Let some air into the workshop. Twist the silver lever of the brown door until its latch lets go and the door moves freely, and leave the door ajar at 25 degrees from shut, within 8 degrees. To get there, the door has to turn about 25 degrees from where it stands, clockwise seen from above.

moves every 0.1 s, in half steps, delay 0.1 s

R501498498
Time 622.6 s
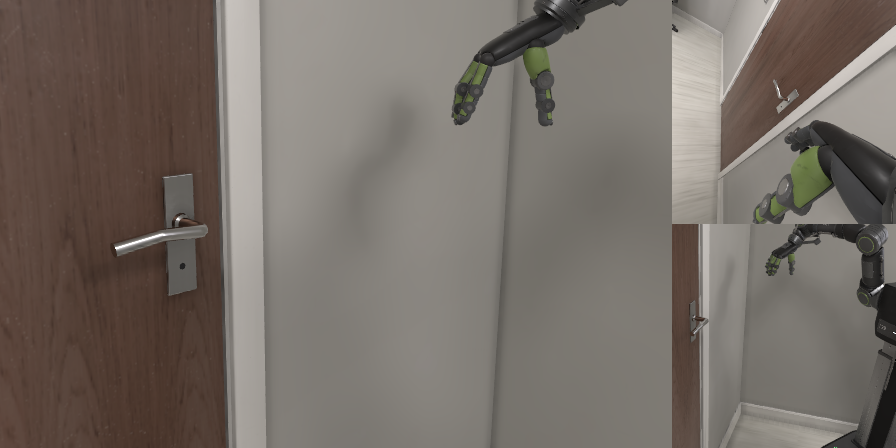C513 R553519477500600500400500501084t516498613i525600610m507602614r489602610l471598591e597473406

R485502489501500504500t500506500i500495502m500494500r500494501l501496502
R458508475502502513500t500512500i500490503m500488500r500489501l501492504
R428514463503504522500t500511500i500490503m500488500r500488501
R408518454503506528500t500511500i500490502m500488500r500488500l500493503
R400520451504506533500t500506500m500499500r500496500l500495502
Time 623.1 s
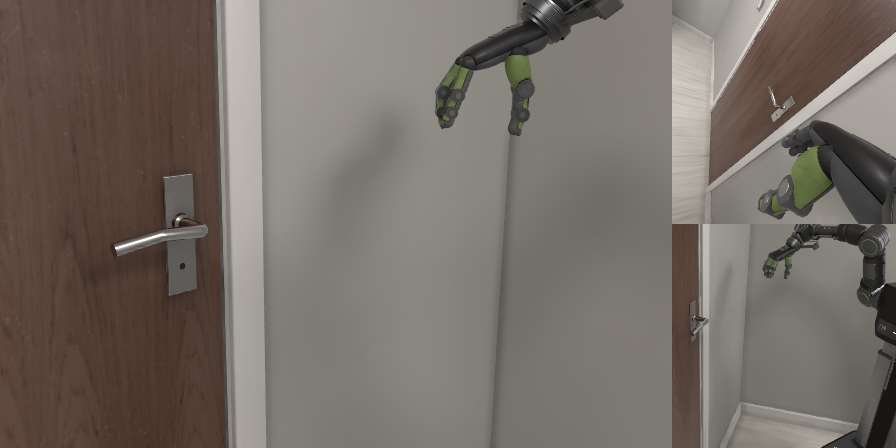C513 R540522471487599501401487503062t516510614i525589613m506588614r489588611l472589595e596474401

R400522453504506533500t501511499i500495501m500498500r500497500l500495502e506502477
R400524453504506533500t500499500i500501500m500497500r500498500l500501500e510498489
R399524455504506533500t500503500i500497500m500495500r500497500l500498501e504500495
R399526455506506534500t500504500i500498500m500499500l501497501e497500508
R396528456505506535500t501523496i499490501m500496500e489502515
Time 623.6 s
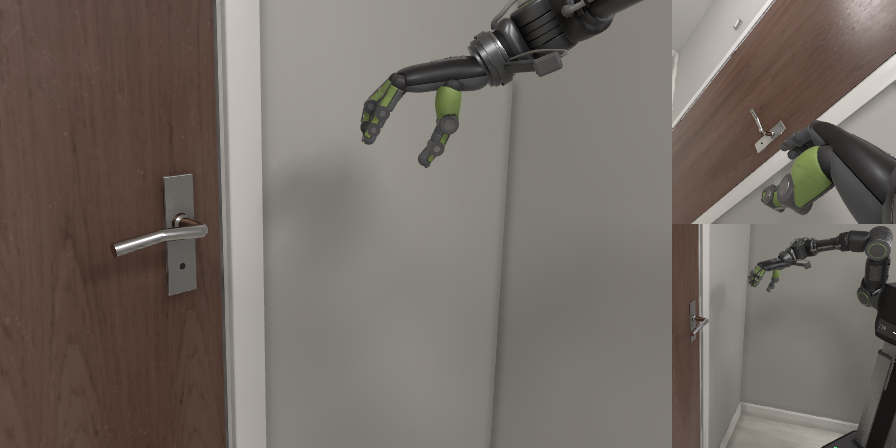C513 R514528460461592505408461507051t517517613i525583613m506584614r489583611l472585597e596475398

R394530458503506535500t500501500i500502500m500498500e478506522
R395532460504504533500t500497500i500503500m500499500e462516525
R395530462504504533500t499490501i500502500e453524526
R396532463504506533500i500499500e445536526
R396534465504506533500e435550518
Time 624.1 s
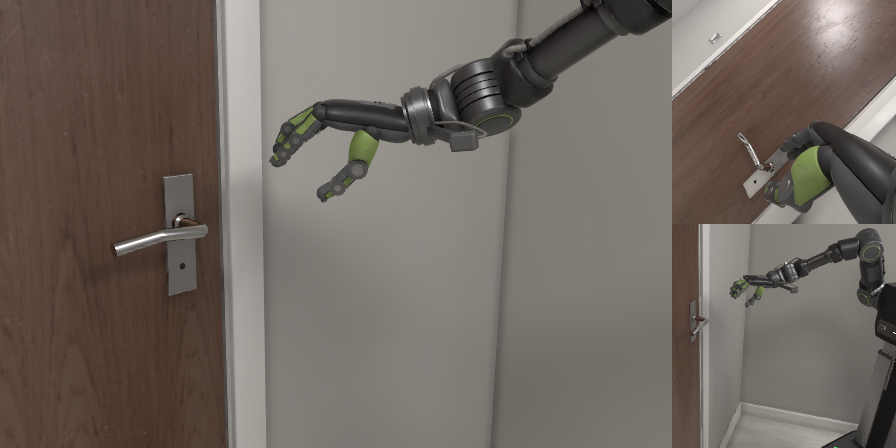C513 R487536450438578510423437509048t516519613i525583614m506583614r489583611l472583597e587479404

R395536468504506533500e429564516
R400536472504506531500t500499500m500499500e430576508
R405536474504506531500
R417528476504504527500
R432522481503504522500
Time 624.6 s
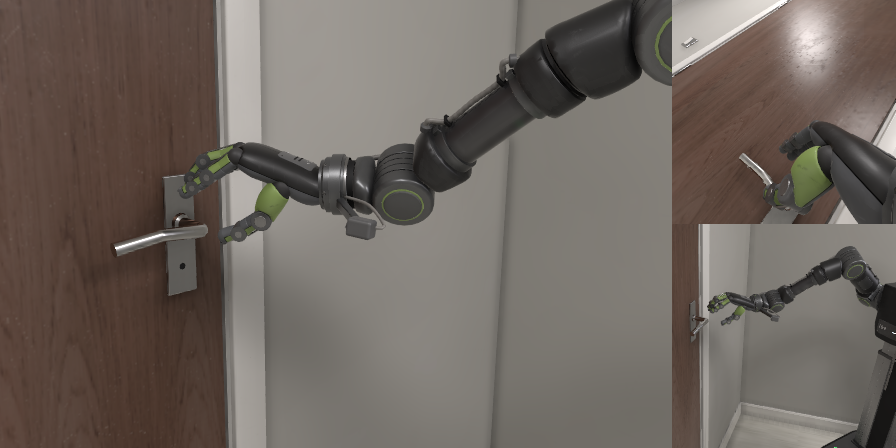C513 R462545444421560514441420510048t516518613i525581614m506582614r489583611l472583597e571498405

R457512490503502516500
hold
hold
hold
hold
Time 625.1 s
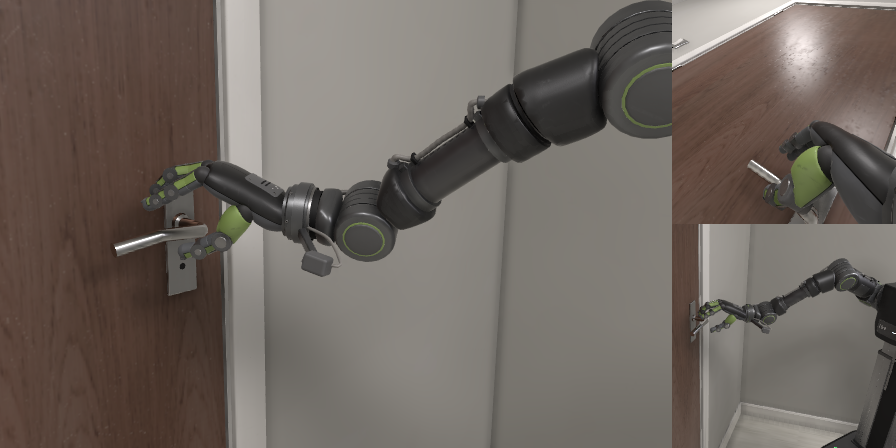C513 R457547443418555516446416510048t516518613i525581614m506582614r489583611l472583597e567504406

hold
hold
R503496497
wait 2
R501498496
hold
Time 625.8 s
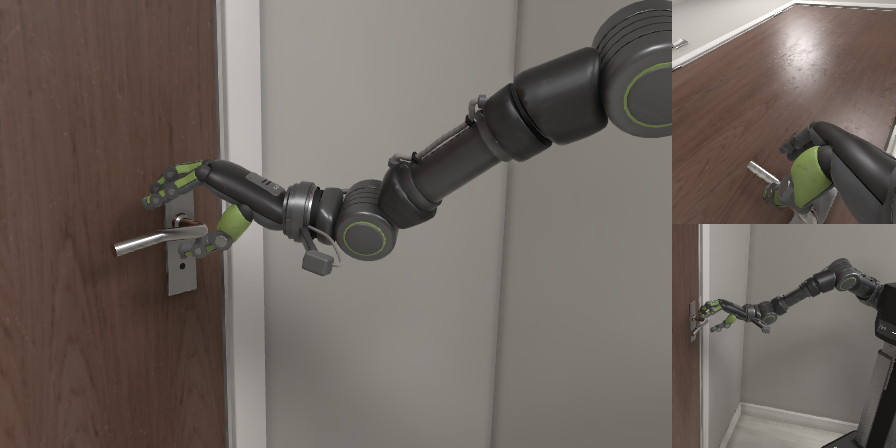C513 R457546442418555516446416510048t516518613i525581614m506582614r489583611l472583597e567504406

hold
R490510505500502500500t500503500i500496500m500496500r500497500l500497501
R479520512t500505500i500494500m500495500r500495500l500496501
R470528515i500494500m500495500r500495500l500496501
R471522511t500504500i500494500m500495500r500495500l500496501
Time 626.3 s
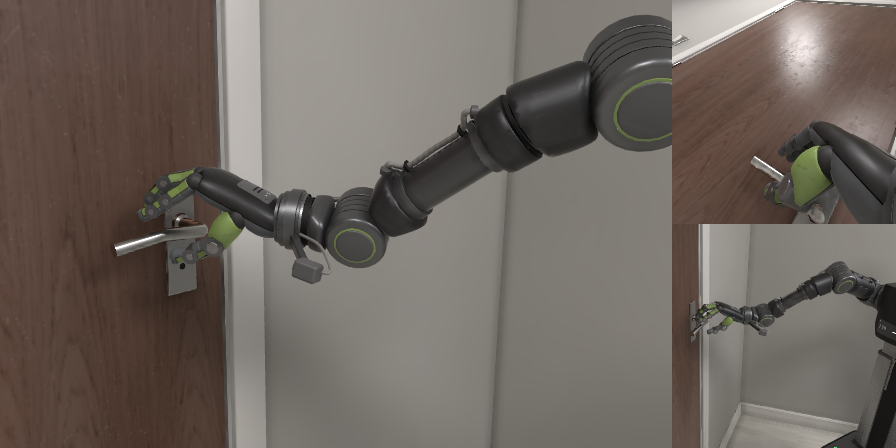C513 R453550444418555516446416510038t516522613i524573614m506578615r489579611l472579598e565509409

R480514504t500504500i501494500m500494500r500495500l500496501
R489504501t500504500i501495499m500494499r500495500l500496501
R494500498t500504500i500501500m500494500r500495500l500495501
R498502499t500504500m500495500r500495500l500495501
R498502499t500504500i500505500m500496500r500494500l500495500
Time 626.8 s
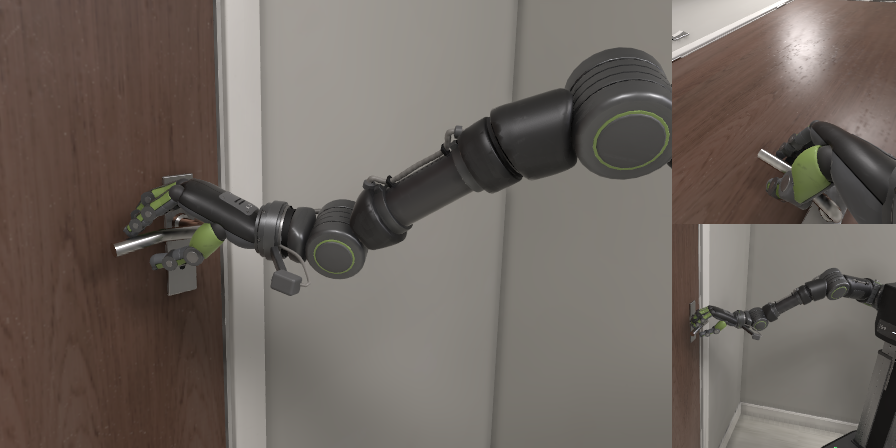C513 R449553445418555516446416510027t516527613i525571614m506569614r489571611l472572599e564514412

R498500499t500504500i500503500m500495500r500494500l500496500
R498500499t500504500i500504500m500495500r500494500
Rt500504500i500505500m500495500r500494500
R499500497t500505500i500505500m500495500r500494500
R499502497t500505500i500505500m500495500r500494500
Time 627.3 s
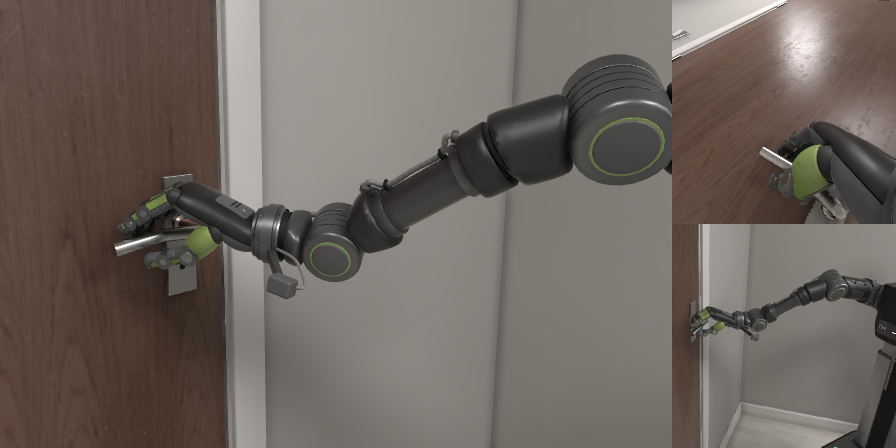C513 R448553445418555516446416510021t516532613i525576614m506563614r489563612l472569599e563515412

R499504497t500505500i500506500m500495500r500494500
R501508498t500505500i500505500m500494500r500494500
R504516499503500499500t500505500
R506526502506500496500t500505500m500499499l500503500
R506528502513500486500t500505500l500505500
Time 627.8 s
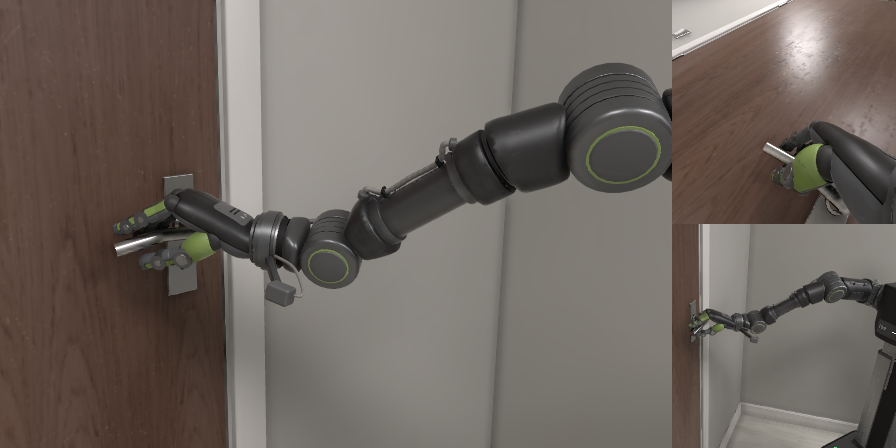C513 R448556446418555517446417509015t516540614i525584614m506559616r489555612l472569599e563518413

R506528502520500477500t500505500
R508530501527500471500t500504499i500499500
R510534501529502470500t501511496i500494500m500495498r500511500
R511534504530502468500t504525489i499486501m500491497l500499500
R513534504530500468500t507535478i499478499m499488494l500498500
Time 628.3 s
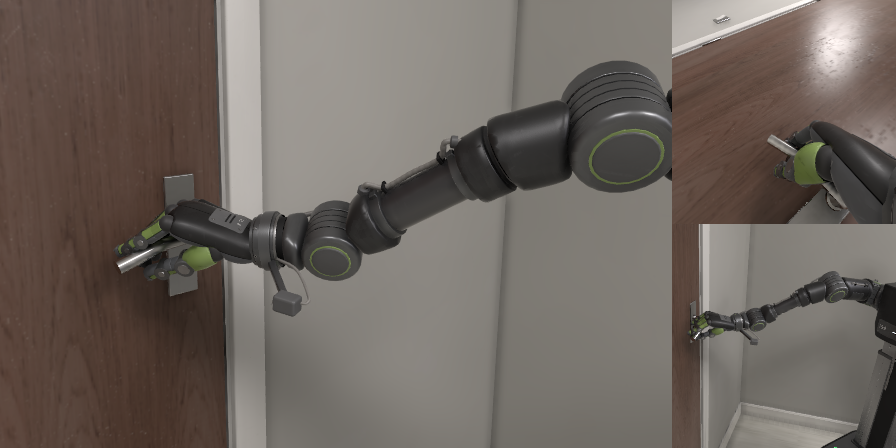C513 R449562448431566530429430494003t517552610i525584613m507559615r489562612l472573599e563516411

R516532508532500467500t506530479i499479499m499488494
R518532508532500467500i499480498m499487493l500501500
R520528509532500467500i499478498m499487494
R520528509530500468500t504522483
R521526511529500470500t503521484l500499500
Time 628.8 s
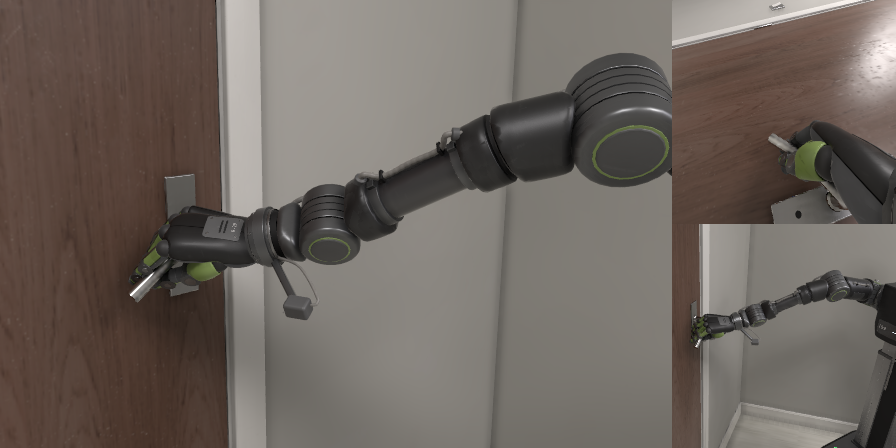C513 R453567450449571548414453478000t520560607i523580614m508557614r489565612l472573599e564515410

R518528517527502471500t501521484
R513524517518502479500
hold
hold
Rt501521484i501480498m497489495
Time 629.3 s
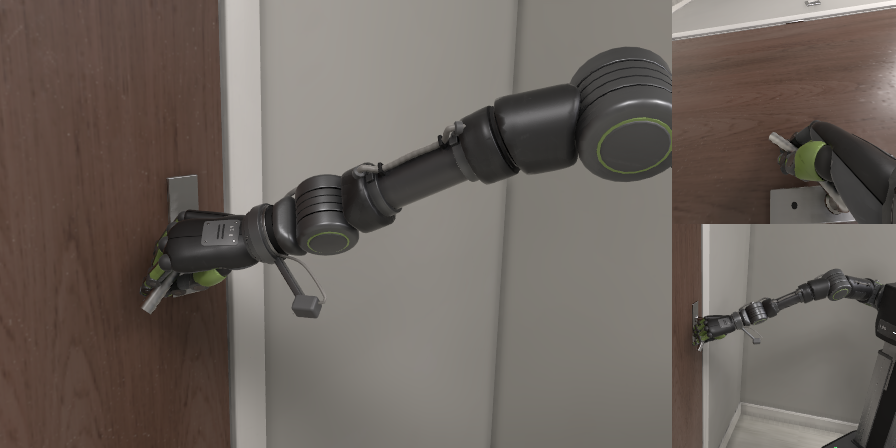C513 R454568451457571556410466474000t520560607i523580614m508557614r489565612l472572599e564514410

hold
hold
Rt502518486i501478498m502496498l500501500e497498514
hold
Rt503516489e501492522
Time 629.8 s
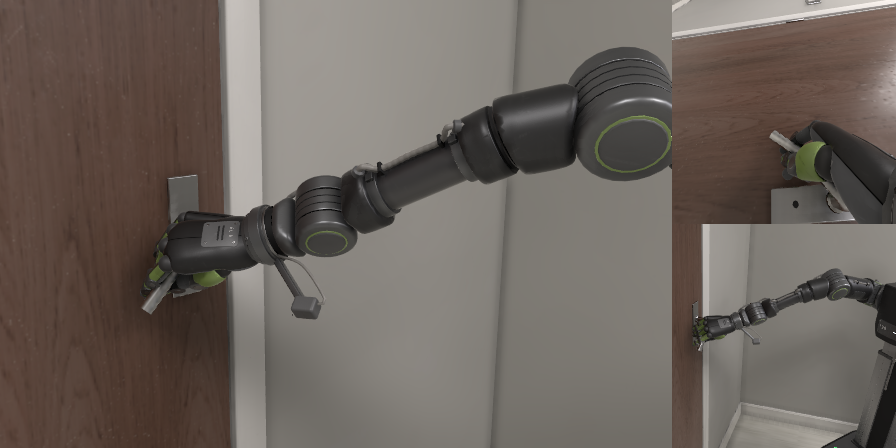C513 R454569452457571556410466474000t519564604i524578614m506551611r489566612l472573599e564513411

Rt500514490i500482498m500495497l501499500
Rl500499500e502492526
R506512508i499485498
Re503494528
Re503496528
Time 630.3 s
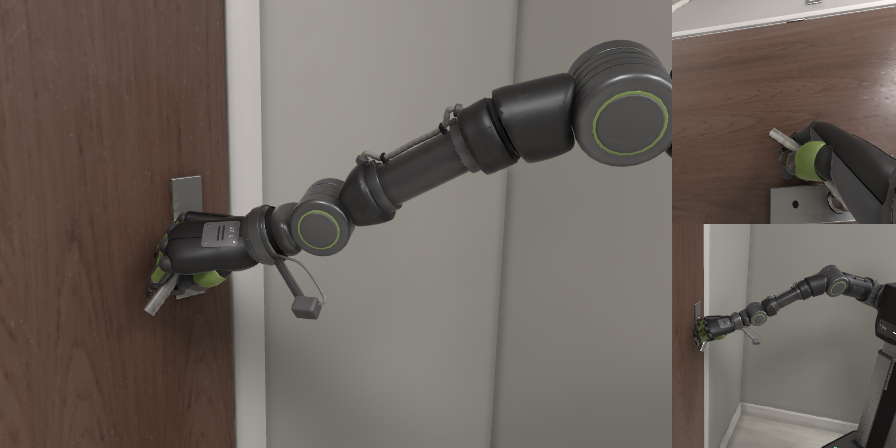C513 R454569452457571556410466474000t520563605i524575613m506550610r489566612l472571599e564512415

Rm499496498r500498499e505496529
Rt499514490l500501500e505498529
Rt499514490r500497499e506498534
Rm501497499r500496499e508498539
R510510501t502513491l500499500
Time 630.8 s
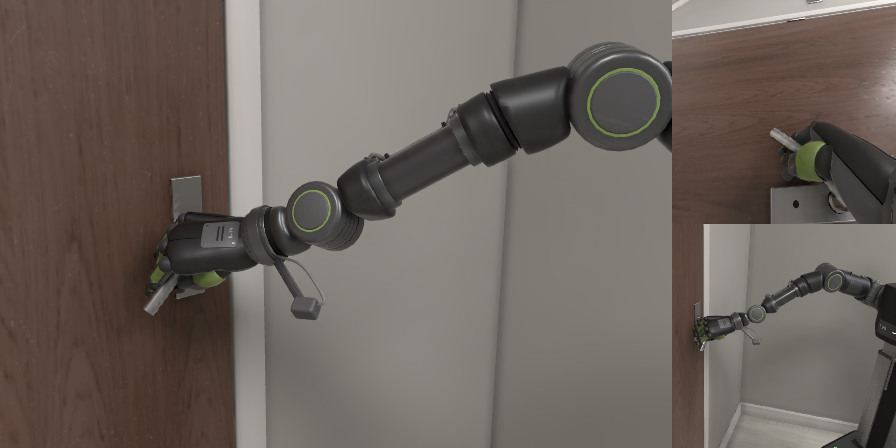C513 R454569452458571557409466474000t517563605i523574613m505549610r488562611l473572599e566510423

R516510495501500496500r500498500l499499500e506490515
R522510484501502498500t499512491i500485498r500501500e508482503
R529510476501506498500r500503501l499501500e508476494
R535510465497506501500t498512492e510472489
R539508454492508504500t498511492r500501500e512468489
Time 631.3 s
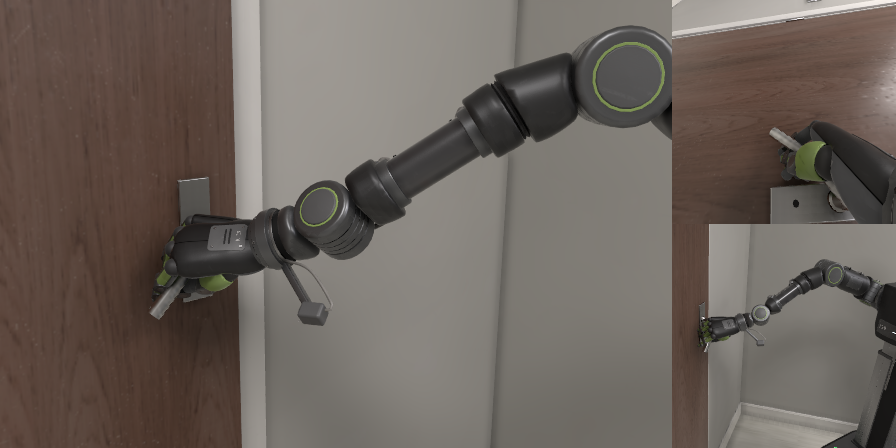C513 R458569447459571558409465478000t519563605i524574613m506549610r489563611l473571599e567505423

R543506441487508508500t498511493
R543502428480508514500
R540498427479506518500r500498499
R533498435480504516500r500497499
R526498448484504516500i500485498
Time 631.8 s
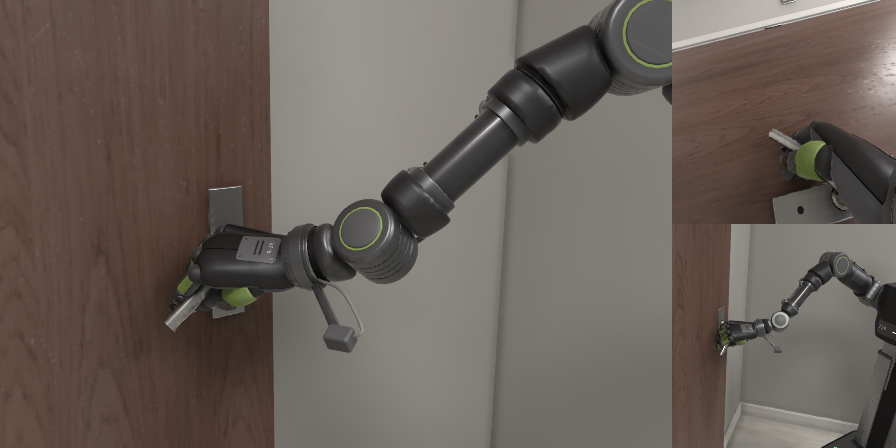C513 R467568431454573550413451491000t519563605i524574613m506549610r489561610l474568599e571497421

R521500456485504514500l498503500
R522496448483504518500t498510493l497503500
R529492427480504523500
R535488408478506528500l498504500
R537484398480506529500l498505500
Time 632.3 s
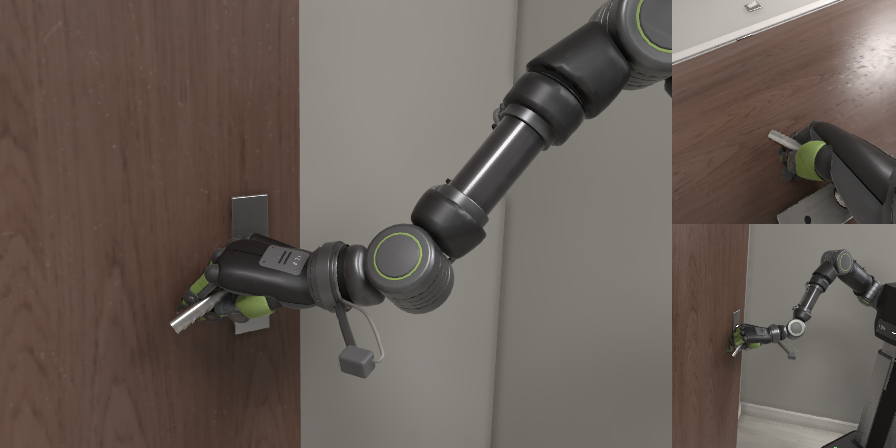C513 R472565416443571541424436506000t519563605i525574613m506548610r489560610l473566599e572496418

R535486402482504528500
R530486411485504526500
R526490422486504523500
R521492431489502520500l497507501
R519494439492500516500
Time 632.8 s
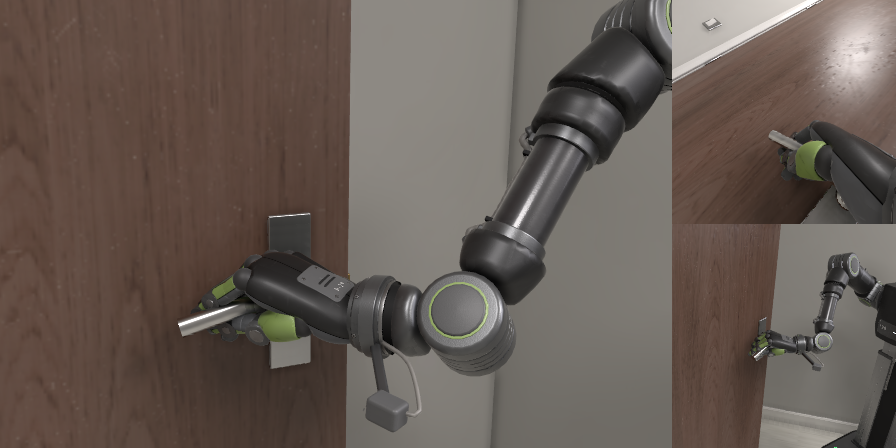C513 R478561395433564537439423521000t519563605i524574613m506548610r489560610l474566599e570498408

R517496444495498515500l496505501
R516498453496496511500l496502500
R513500462497496509500l495502500
R510500472499494508500m500497499
R508502482499494508500
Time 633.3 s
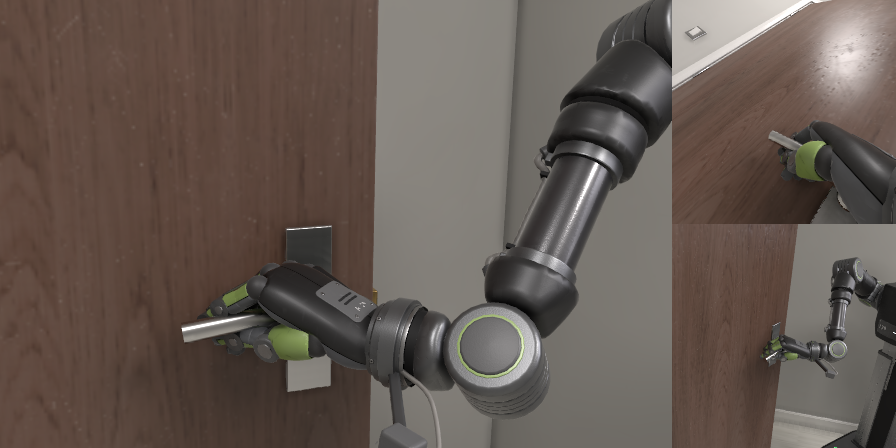C513 R480559385429560538446420525000t519562606i524574613m506548610r489560610l474564599e570501402

R506502487i500485498
Rt498512492r500499500
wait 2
R504502495t499507496i500492499m500499499l498502501
R504500495t500501500i500499500m500499500r500501500l501500500
R504498495t500499500i500501500m500501500r500502500l500502500
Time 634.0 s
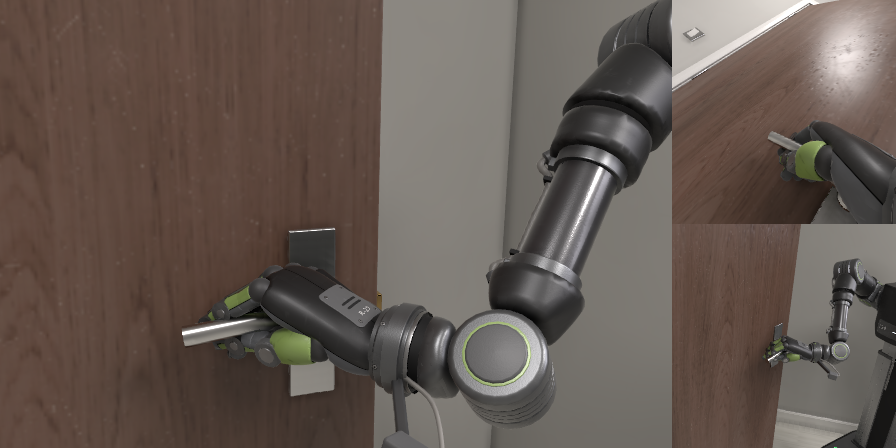C513 R480559384429559538447419526000t520561606i525574613m506548610r489559610l474563599e570501402

R504496495t499499499i500501500m500502500r500503500
R501494496t498498499i500501500m500503500r500503500l500501500
R501494496t498495500i500502500m501505501r500504500l500503500
R503492497t496475505i500511499m502521505r500510501l498511500e499498508
R506488496t496460506i501520497m502524505r500513502l497518498
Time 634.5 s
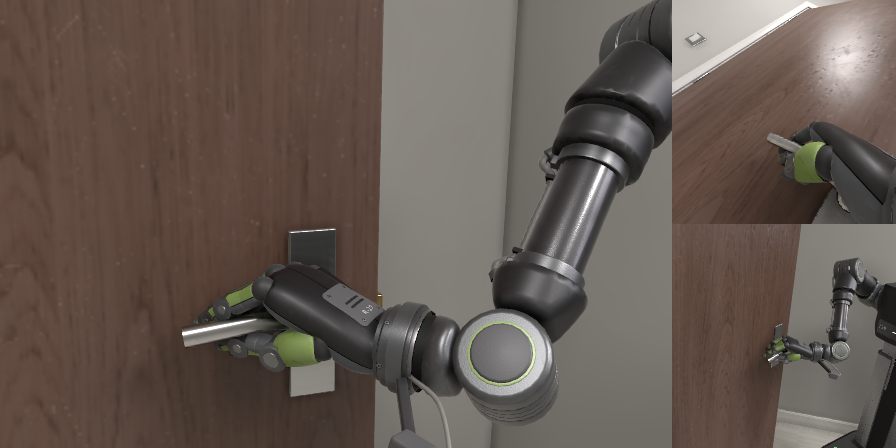C513 R481558384427558536447419524000t520559605i524578613m506549609r489564610l475566599e570500402

R508488496t496457506i501520496m501528504r500515502l496522496
R510488497t498470503m499521501r500516501l497519494
R513488494t499486501m499516500r500513500l498515494
R516488491l499508497
R521488482i500499500m499505500l500501500
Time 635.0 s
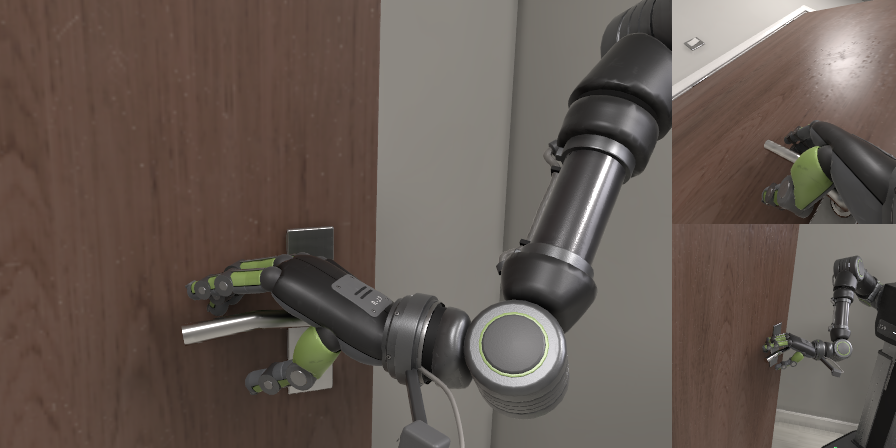C513 R483555383426558535448418524063t516513613i525600609m507585614r489587612l471591594e571498403

R528486474i500498501l501496502
R546484458i500497501m500501500l501495502
R561486445i500496501
R573486434i500496501
R576488431i500497501
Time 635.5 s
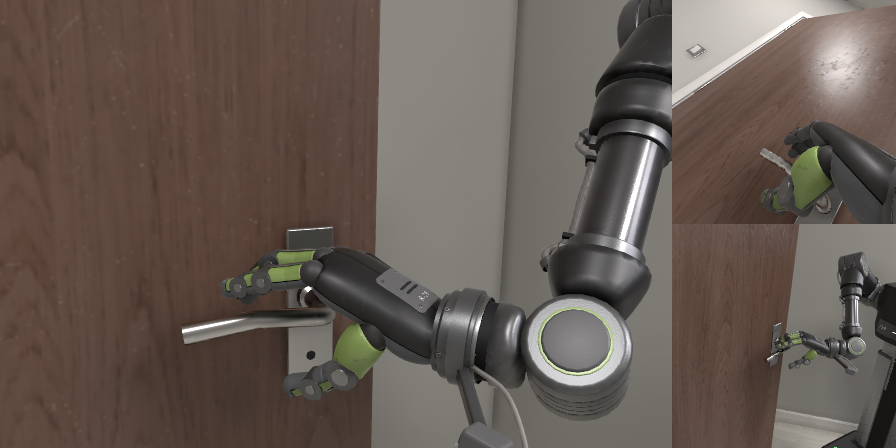C513 R493552373426558535448418524063t516513613i525596611m507588614r489588612l472587596e574494398

R567490438i500496501
R551494454i500496501
R530498474i500496501
Ri500496501
hold
